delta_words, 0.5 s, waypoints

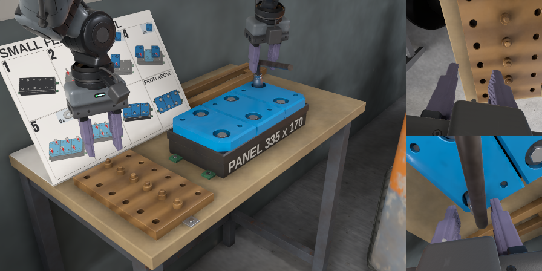R 143 384 1057, -5 99 16, -94 0 -33, 40. L -187 399 692, 0 100 0, 89 0 46, 40. Base. Camera 511, -1 48 88, 100 1 0

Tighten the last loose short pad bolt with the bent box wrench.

R right 2 up 1 away 1 close 40 L right 0 B500500500
